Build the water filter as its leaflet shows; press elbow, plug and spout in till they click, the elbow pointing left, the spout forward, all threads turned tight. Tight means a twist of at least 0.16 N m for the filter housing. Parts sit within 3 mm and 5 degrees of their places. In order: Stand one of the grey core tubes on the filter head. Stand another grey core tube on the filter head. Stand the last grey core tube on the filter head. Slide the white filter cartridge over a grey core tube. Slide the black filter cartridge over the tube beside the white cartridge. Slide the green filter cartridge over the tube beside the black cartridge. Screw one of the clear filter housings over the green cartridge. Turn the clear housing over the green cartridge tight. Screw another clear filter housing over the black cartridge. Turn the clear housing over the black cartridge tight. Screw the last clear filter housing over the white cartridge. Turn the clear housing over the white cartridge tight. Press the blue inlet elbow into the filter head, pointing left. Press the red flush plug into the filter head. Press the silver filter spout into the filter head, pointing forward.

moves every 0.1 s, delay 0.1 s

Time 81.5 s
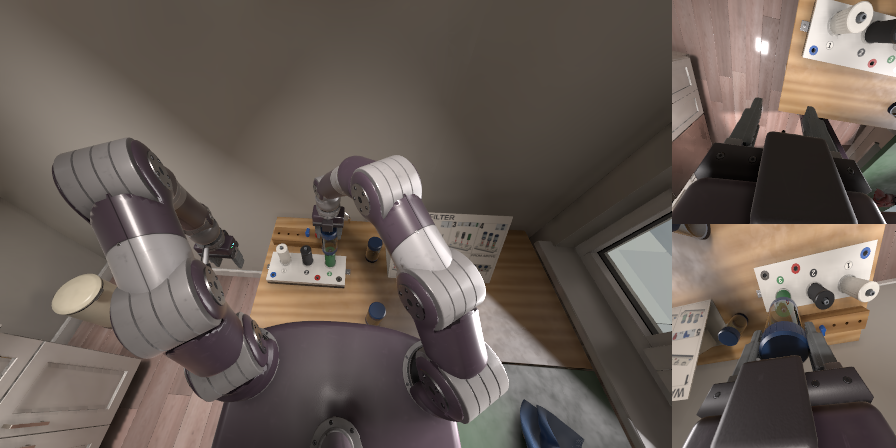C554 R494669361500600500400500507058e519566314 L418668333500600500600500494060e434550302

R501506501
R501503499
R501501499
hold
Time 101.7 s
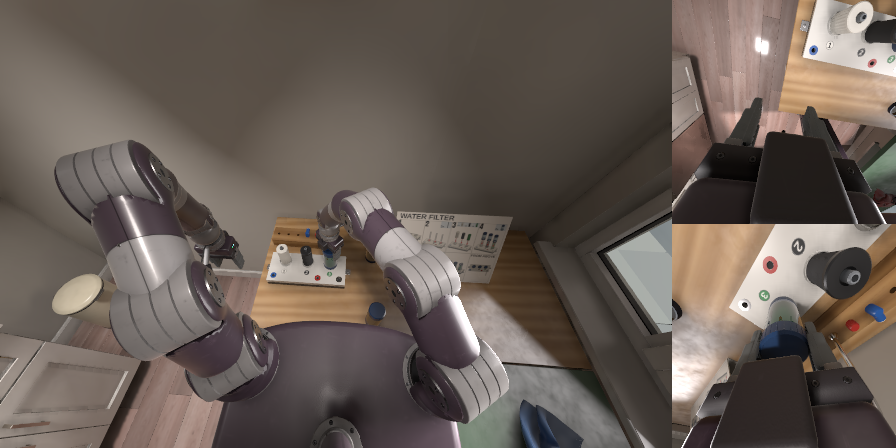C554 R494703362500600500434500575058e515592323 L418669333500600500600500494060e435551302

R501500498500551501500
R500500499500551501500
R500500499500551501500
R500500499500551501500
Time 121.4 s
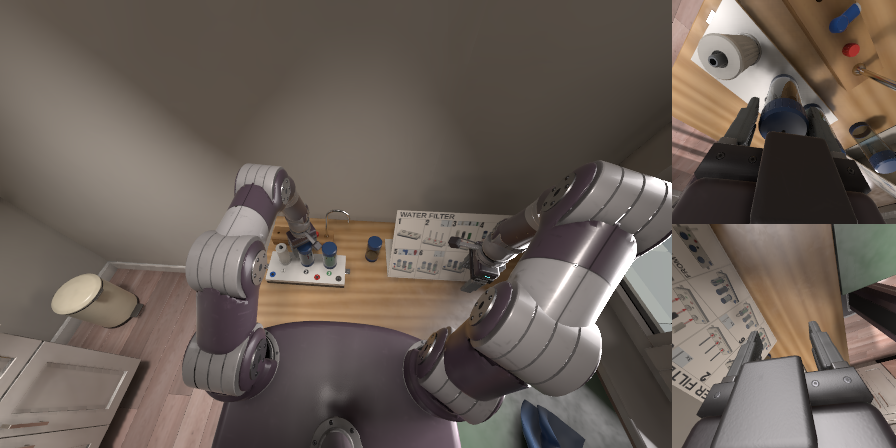C554 R597667322500600500472500404068e575550292 L470701364500600500579500561068e464581331

L500499499500446500500
L499499499500446500500
L499499499500446499500
L499499499501445499500
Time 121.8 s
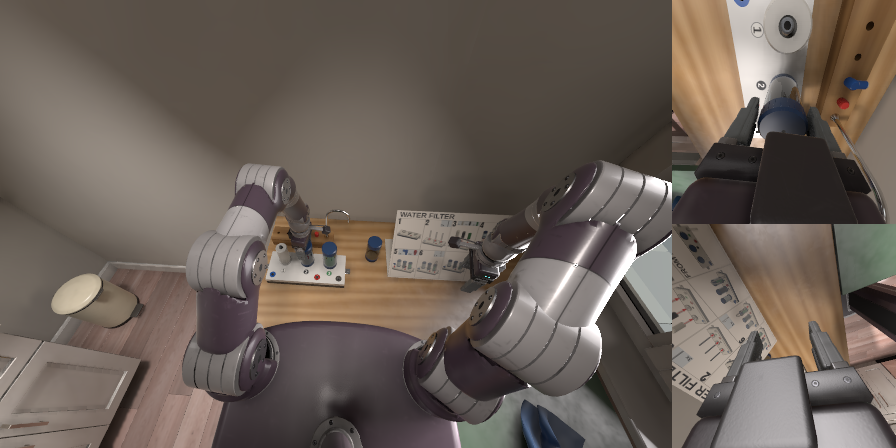C554 R597667322500600500472500404068e575550292 L470701364500600500511500599068e464582331

L499499499501445500500
L500500499500450499500
L500500499500468499500
hold
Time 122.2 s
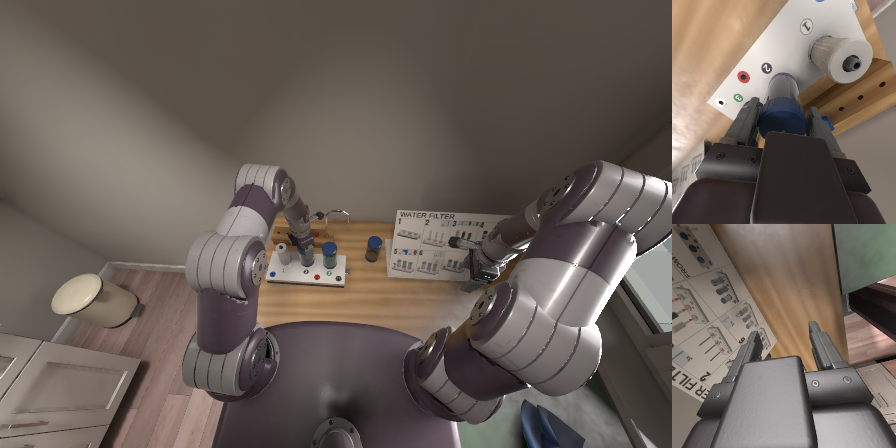C554 R597667322500600500472500404068e575550292 L470701364500600500440500580068e464582331

hold
L499499499500501500484
hold
hold
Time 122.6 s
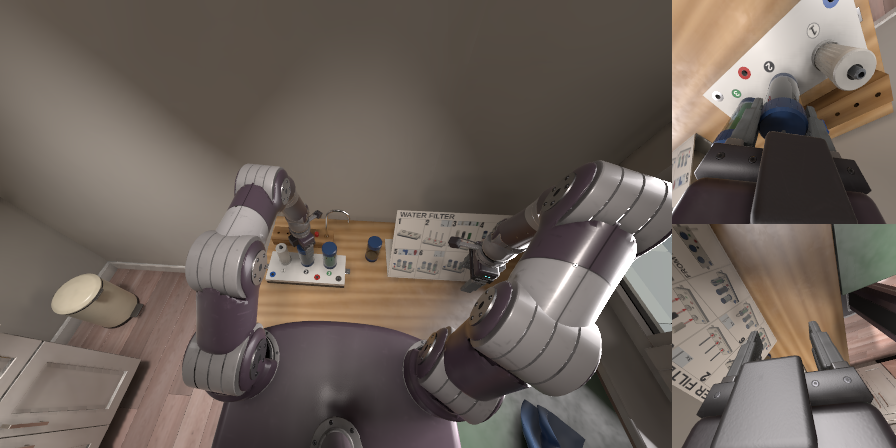C554 R597667322500600500472500404068e575550292 L470701364500600500437500577058e464582331

hold
hold
L499499500500500500490
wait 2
L499500500500522500500
L499500500500545500500
L499500500500554501500
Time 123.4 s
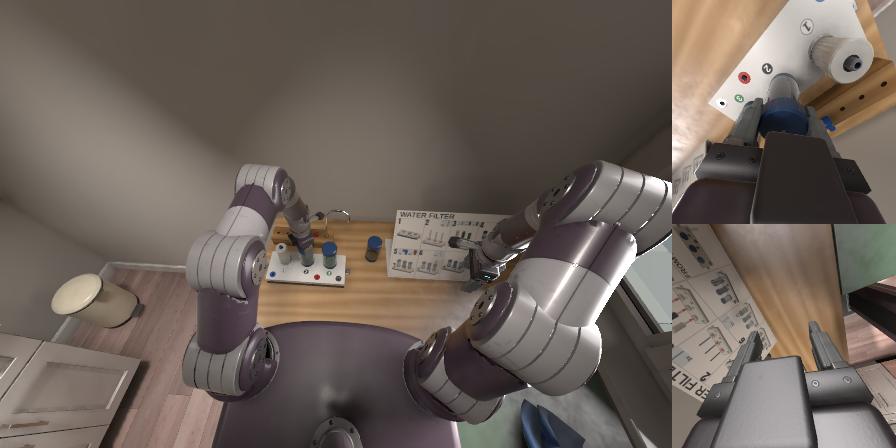C554 R597667322500600500472500404068e575550292 L470701364500600500455500589058e464582331

L499500500501555501500
L499500500501555501500
L499500500501554501500
L499500500501554501500
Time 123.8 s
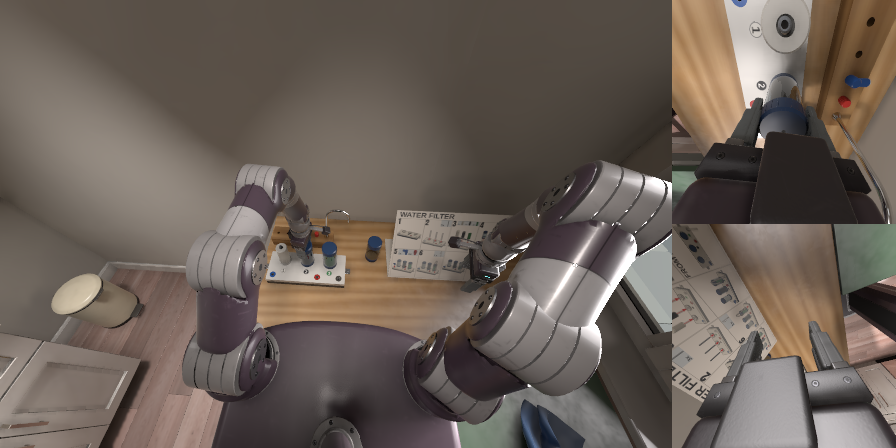C554 R597667322500600500472500404068e575550292 L470701364500600500533500594058e464582331

L499500500501555501500
L499500500500555501500
L499500499500554501500
L498500499500554501500
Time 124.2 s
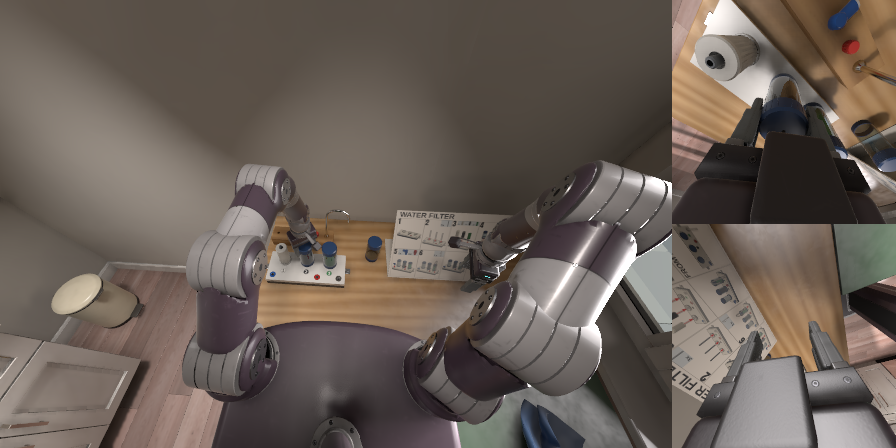C554 R597667322500600500472500404068e575550292 L470701364500600500591500541058e464582331

L498500499500554501500
L498500499500555501500
L498500499501555501500
L498500500501554501500
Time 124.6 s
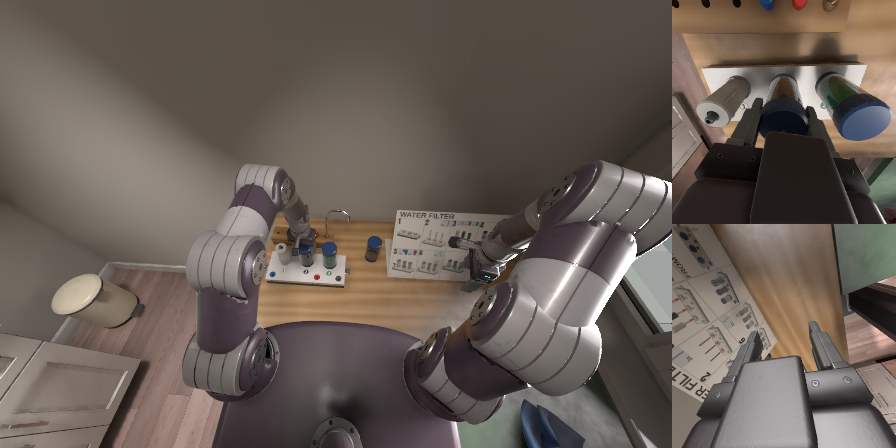C554 R596667322500600500472500404068e574550292 L470701364501600500593499463058e464582331

L498500500501554501500
L498500500501554501500
L498500500501555501500
L498500500501555501500
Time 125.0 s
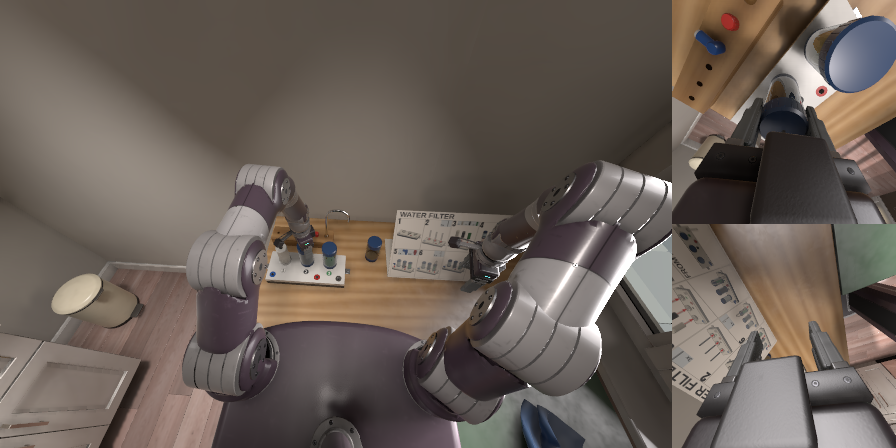C554 R596667322500600500472500404068e574550292 L470701364501600499539499408058e464582331

L498500500501554501500
L498500500501554501500
L498500500502555501500
L498500500502554501500
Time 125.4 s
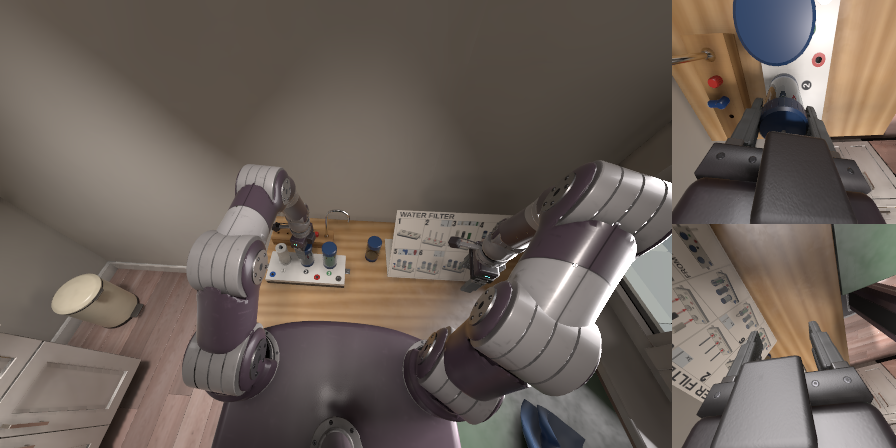C554 R596667322500600500472500404068e574550292 L470701364500600499460499408058e464582331

L498500500501555501500
L498500500501554500500
L498500500500547500510
L498499500500510500500
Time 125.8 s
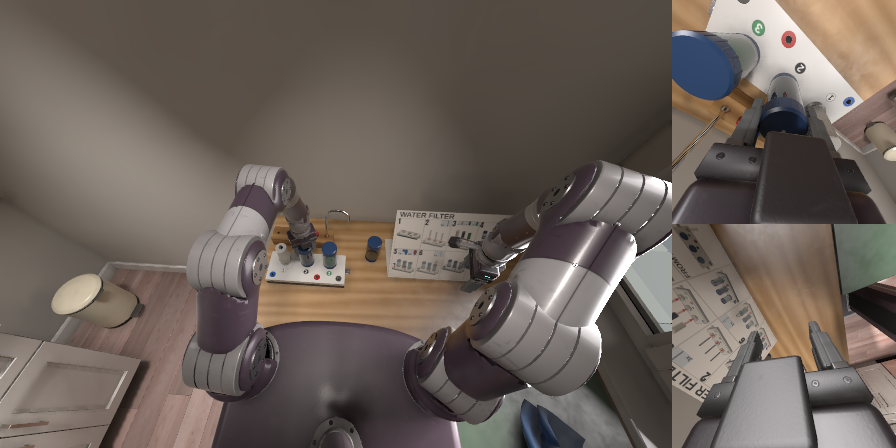C554 R596667322500600500472500404068e574550292 L470701364500600500404500471068e464582331

L499499500501469500500
L499499499501449500500
L500499498500445500500
L500499499500445499500
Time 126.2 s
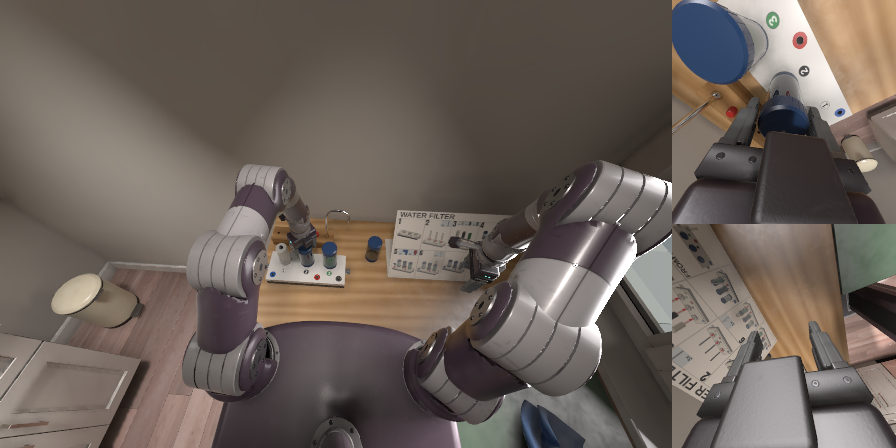C554 R597667321500600500472500404068e575550292 L470701364500600500437500422068e464582331

L500499499500446499500
L499499499500446500500
L499499499500445500500
L499499499500446499500
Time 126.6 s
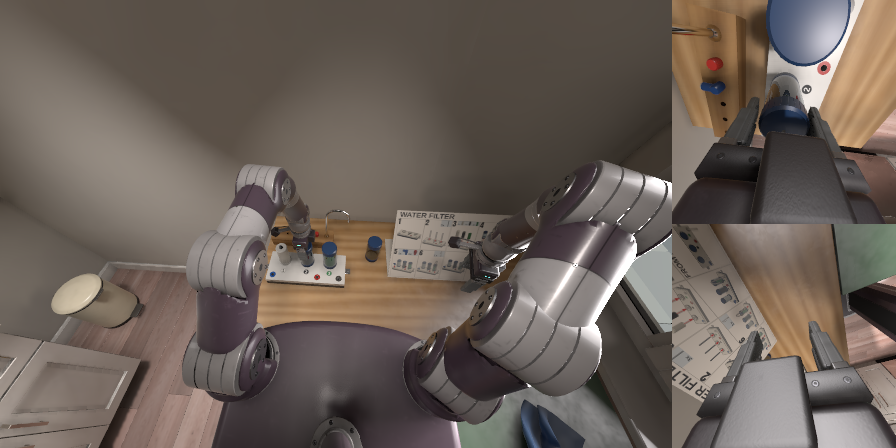C554 R597667322500600500472500404068e575550292 L470701364500600500502500400068e464582331

L499500499500445499500
L499500499500445500500
L500499499500446500500
L500499499500446499500
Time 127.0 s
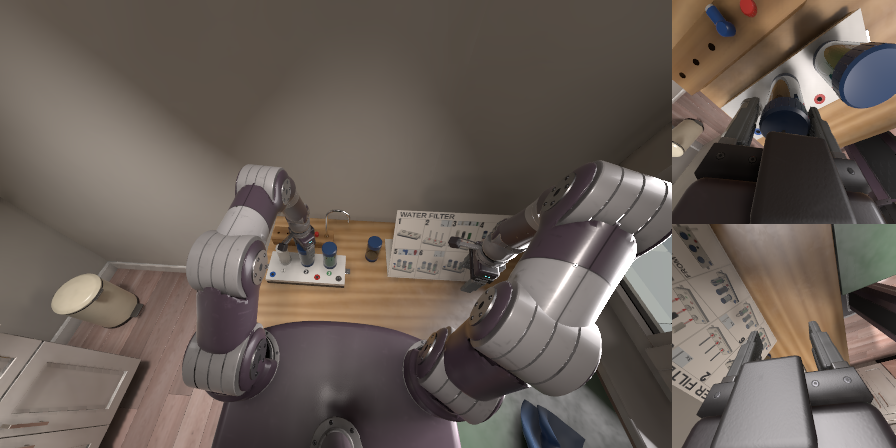C554 R597667322500600500472500404068e575550292 L470701364500600500574500433068e464582331

L499499499500446499500
L499499499500445499500
L500499499500445500500
L500500499500446500500
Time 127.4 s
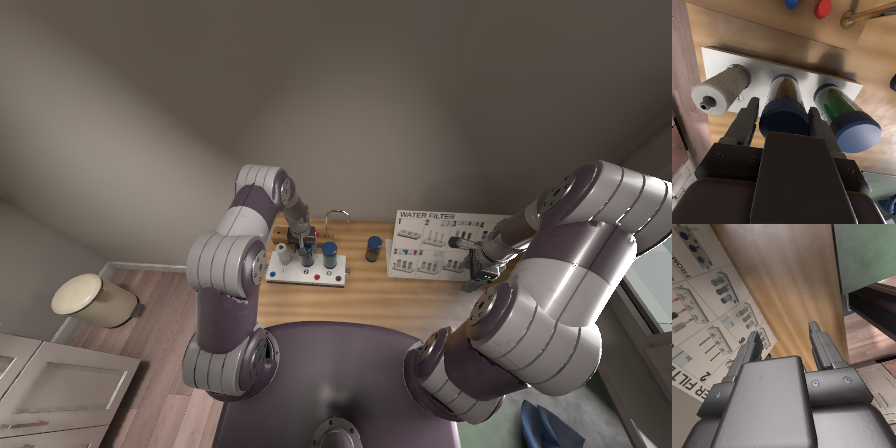C554 R597667322500600500472500404068e575550292 L470701364500600500600500507068e464582331

L499499499501446499500
L499499499501445499500
L499499499500445499500
L500500499500446499500
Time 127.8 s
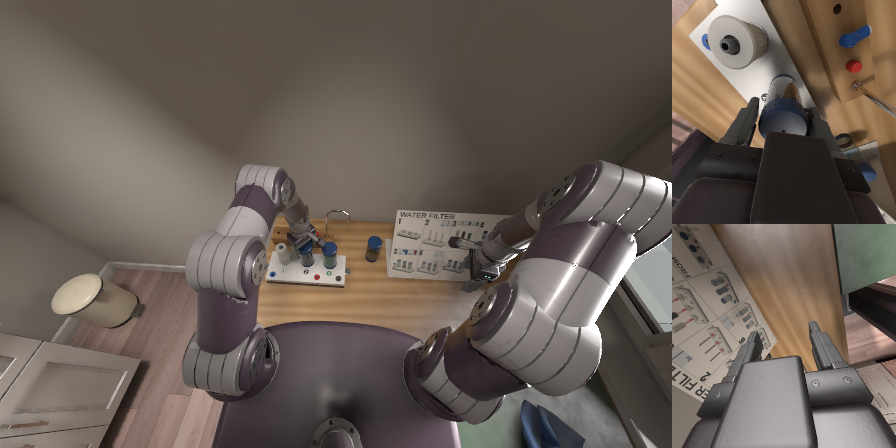C554 R597667322500600500472500404068e575550292 L470701364500600500564500577068e464582331

L500499499500446500500
L499499499500446500500
L499499499500445499500
L499499499501445499500
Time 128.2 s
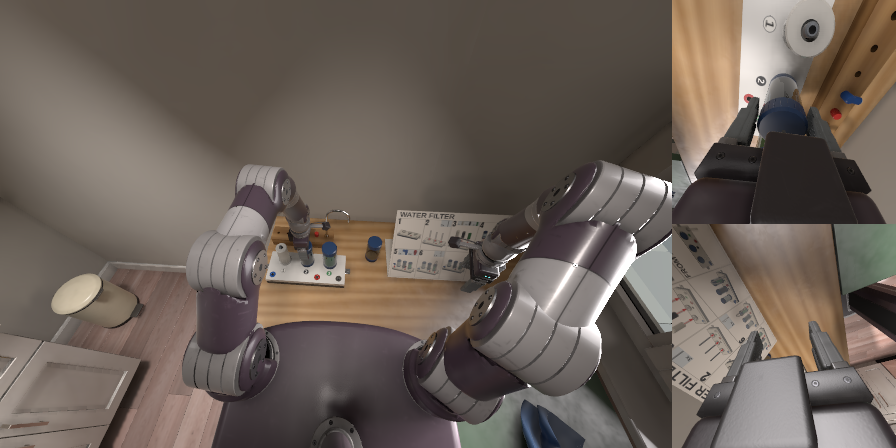C554 R597667322500600500472500404068e575550292 L470701364500600500490500599068e464582331

L499499499501449500500
L500499499500469500500
L500500499500489500500
hold
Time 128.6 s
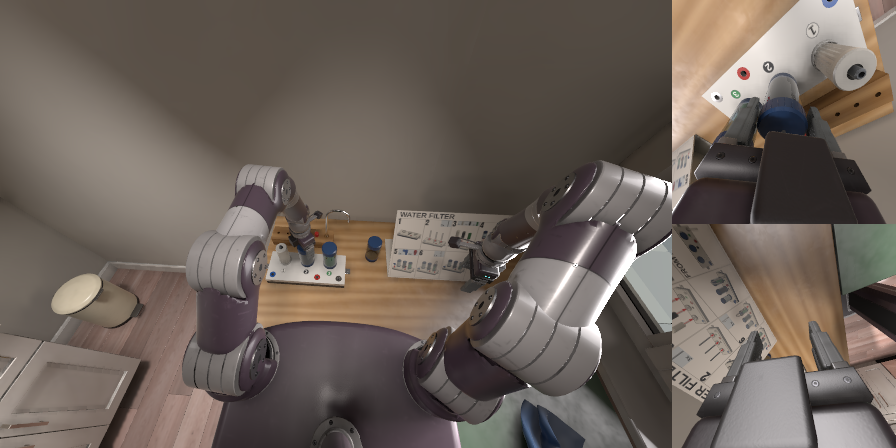C554 R597667322500600500472500404068e575550292 L470701364500600500436500577068e464582331

L499499499500500500484
hold
hold
L499500500
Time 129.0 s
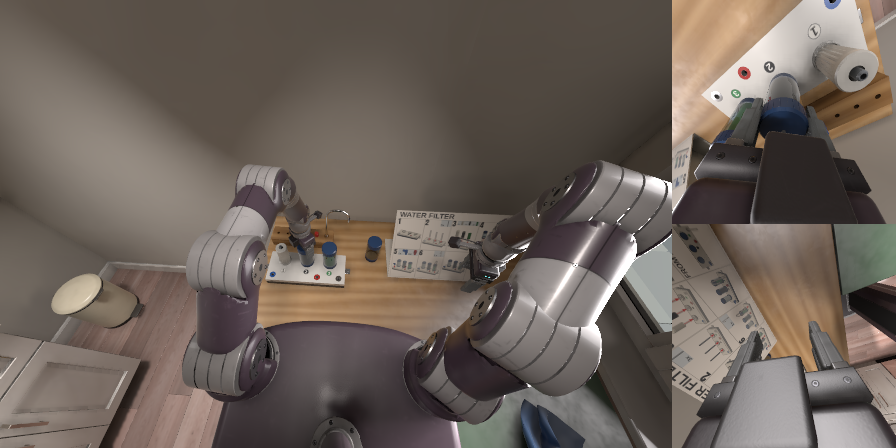C554 R597667322500600500472500404068e574550292 L470701364500600500436500577058e464582331

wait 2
L499500500500523500490
L499500500500545500500
L499500500500554500500
L499500500500555500500
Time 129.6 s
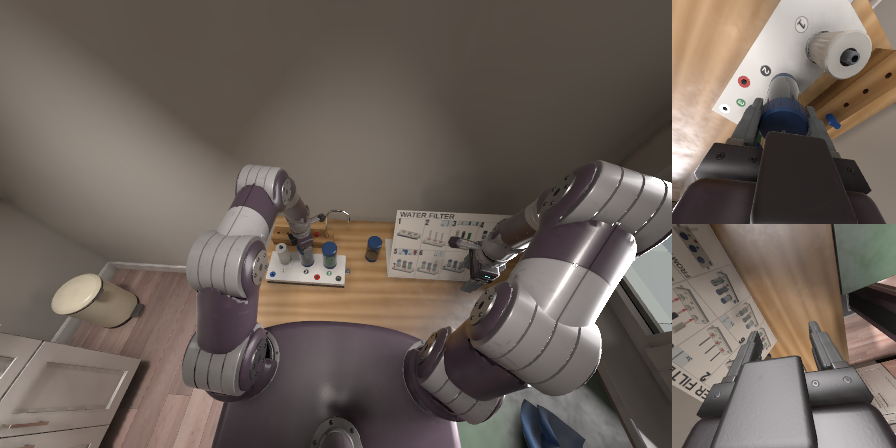C554 R597667322500600500472500404068e575550292 L470701364500600500463500593058e464582331

L499500500500555501500
L499500500500555501500
L499500500500555501500
L499500500500555501500
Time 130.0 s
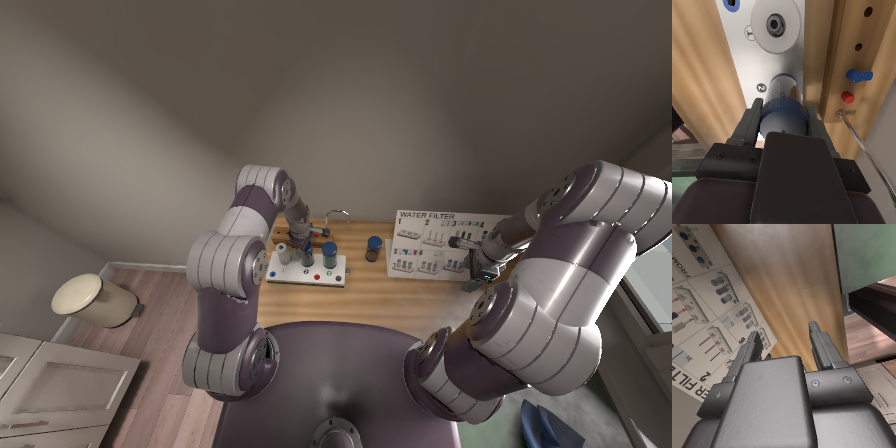C554 R597667322500600500472500404068e575550292 L470701364500600500550500587058e464582331

L499500500500556501500
L498500500501555501500
L498500500501555501500
L498500500500556501500
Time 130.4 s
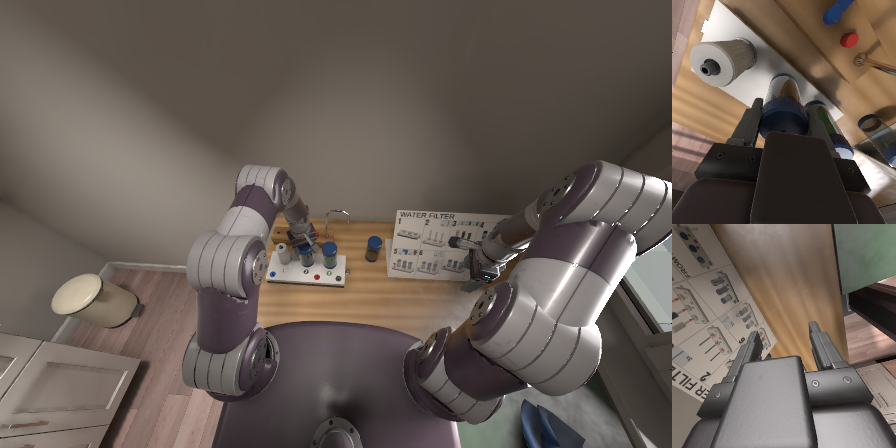C554 R597667322500600500472500404068e574550292 L470702364500600500597500524058e464582331

L498500500500555501500
L498500499501555501500
L498500500501555501500
L498500500501555502500
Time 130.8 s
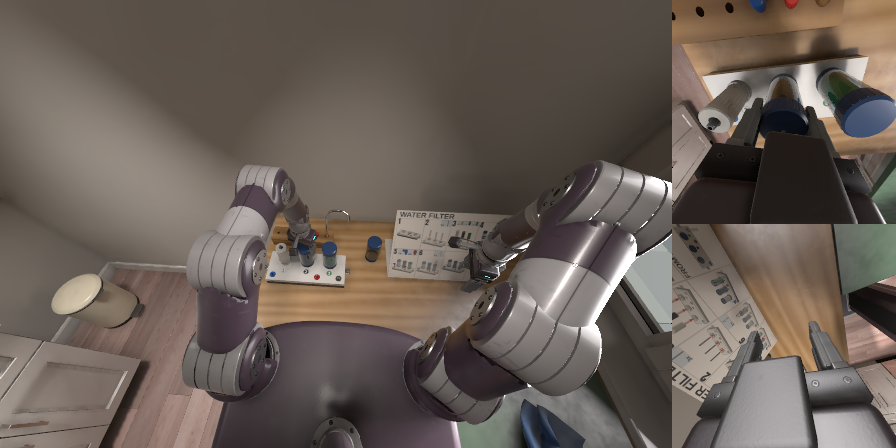C554 R597667322500600500472500404068e574550292 L470702364501600500589499455058e464582331

L498500500501556502500
L498500500501556502500
L498500500501555502500
L498500500502555501500
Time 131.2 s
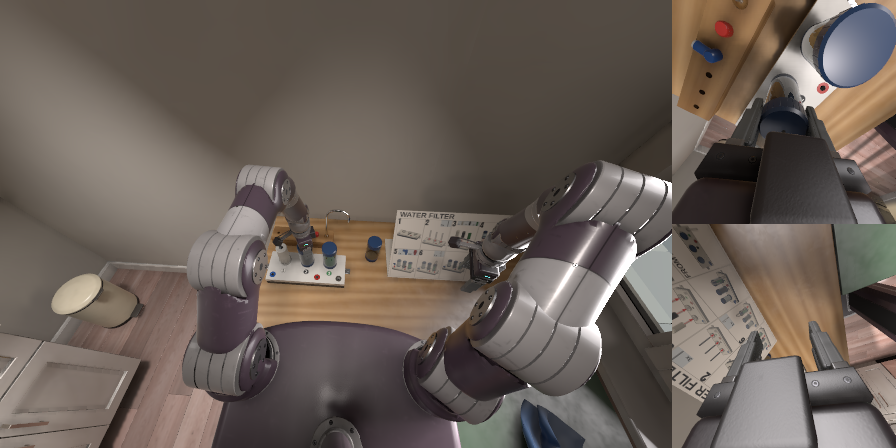C554 R597667322500600500472500404068e575550292 L470702364501600499529499404058e464583331

L498500500502555501500
L498500500502555501500
L498500500502554501500
L498500500501554500500
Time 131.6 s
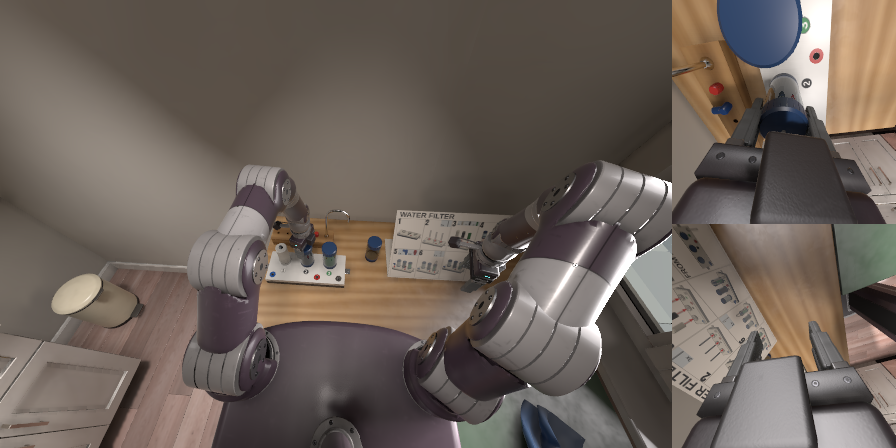C554 R596667322500600500472500404068e574550292 L470702364500600499451499413058e464583331

L498500500501555500500
L498500500501548500510
L498499500501510500500
L499499500501470500500
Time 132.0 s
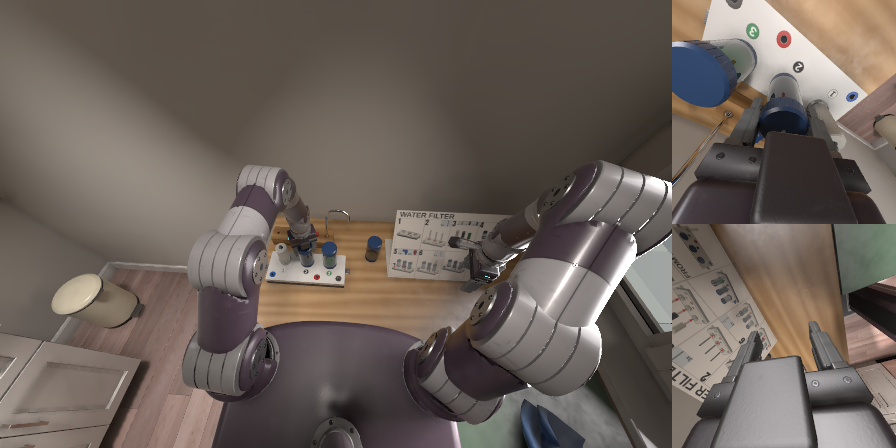C554 R597667322500600500472500404068e574550292 L470702364500600500404500474068e464583331

L500499499501450499500
L500499499500445499500
L499499499500445499500
L499500499500445500500
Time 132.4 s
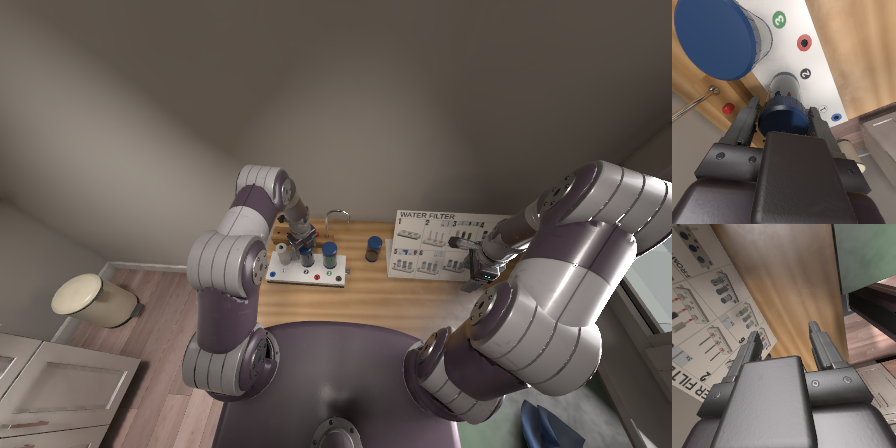C554 R597667322500600500472500404068e575550292 L470702364500600500445500417068e464583331

L499500499500445500500
L500499499500446499500
L500499499500446499500
L499499499500445500500
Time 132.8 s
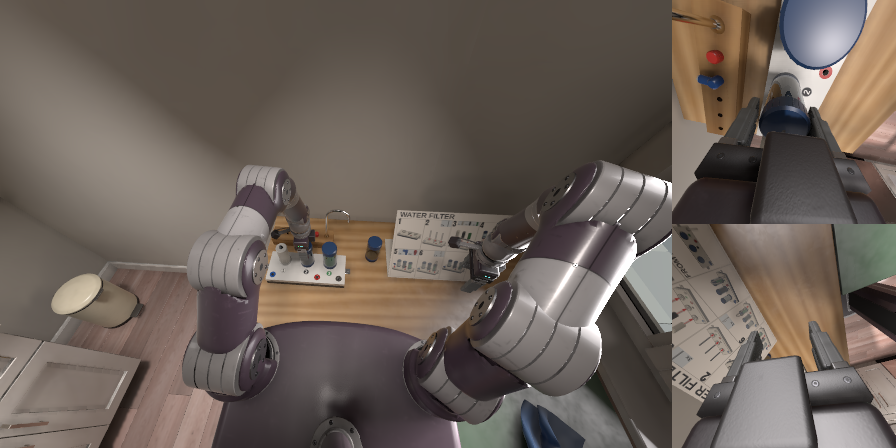C554 R597667322500600500472500404068e575550292 L470702364500600500512500401068e464583331

L499499499500446500500
L500499499500446499500
L500500499500446499500
L499500499500446499500
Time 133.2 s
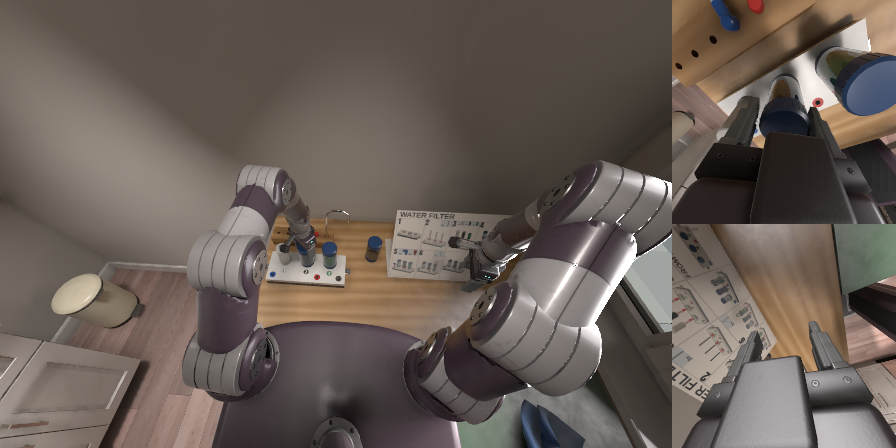C554 R597667322500600500472500404068e575550292 L470702364500600500580500440068e464583331

L499499499500445499500
L499499499500445500500
L499499499500446500500
L500499499501446499500
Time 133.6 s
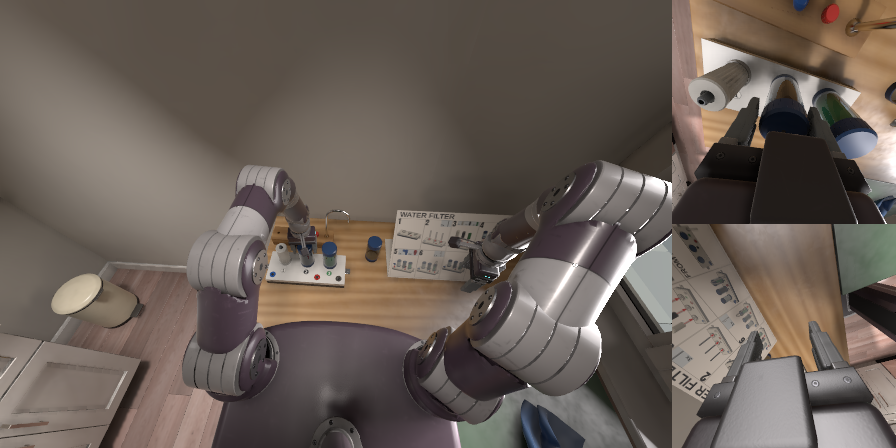C554 R597667322500600500472500404068e575550292 L470702364499600500597501526068e465583331

L500499499501446499500
L499499499500446499500
L499499499500446499500
L499499499500445499500
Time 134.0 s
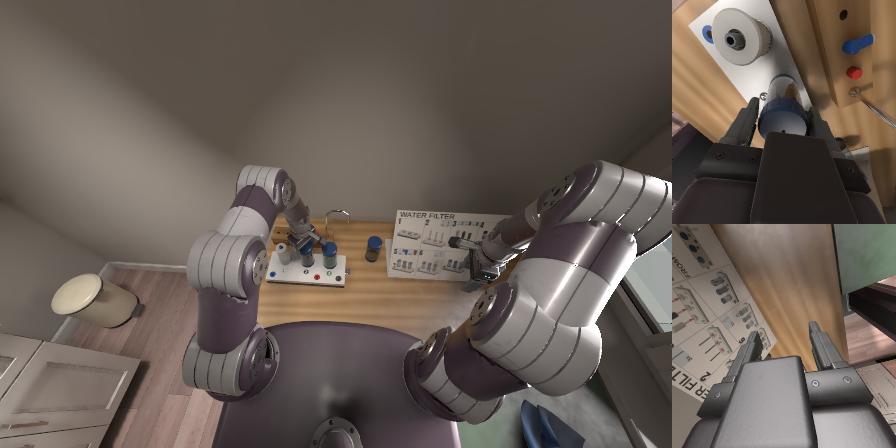C554 R597667322500600500472500404068e575550292 L470702364500600500557500582068e464583331

L500500499500445500500
L500500499500445500500
L500499499500446499500
L499499499501450499500
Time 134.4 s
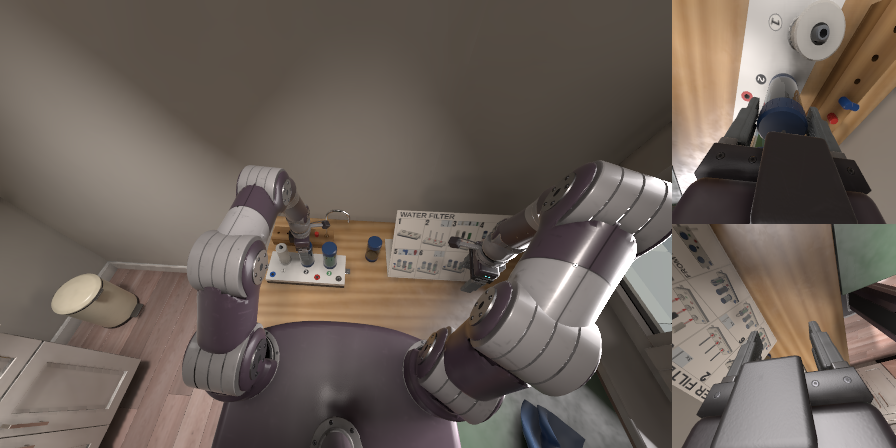C554 R597667322500600500472500404068e575550292 L470702364500600500471500596068e464583331

L499499499501468500500
L499499499500488500500
hold
L499499499500500500484
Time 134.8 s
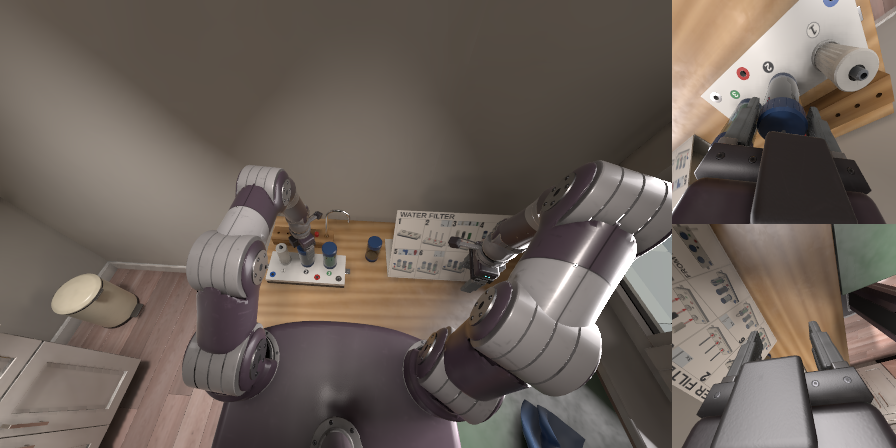C554 R597667322500600500472500404068e575550292 L470702364500600500436500577068e464583331

hold
L500500499
hold
hold
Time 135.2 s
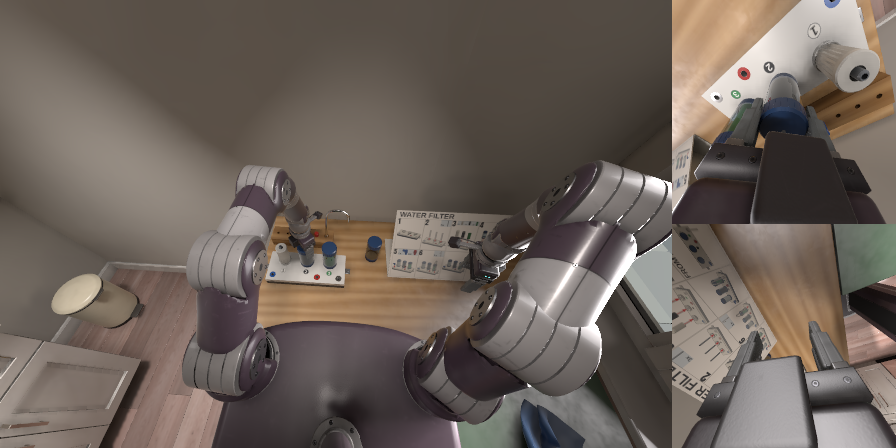C554 R597667322500600500472500404068e574550292 L470702364500600500436500577058e464583331

hold
L499500500500522500490
L499500500500544500500
L499500500500552501500
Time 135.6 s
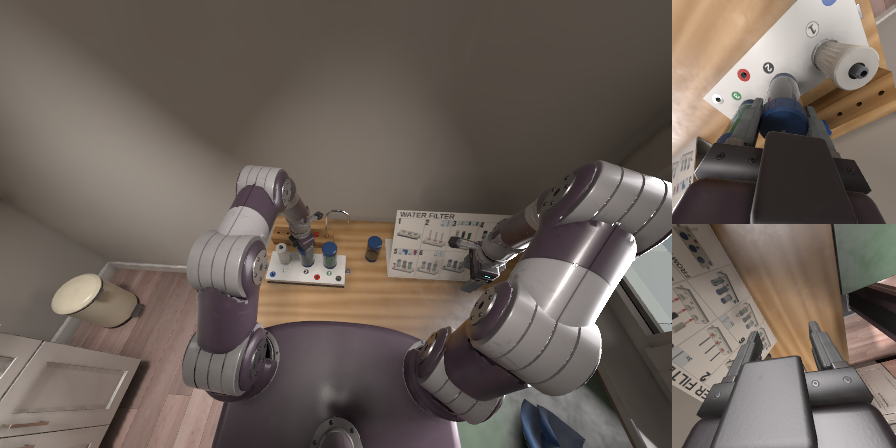C554 R597667322500600500472500404068e575550292 L470702364500600500446500584058e464583331

L499500500500553501500
L499500500500553501500
L499500500501553501500
L499500500501553501500
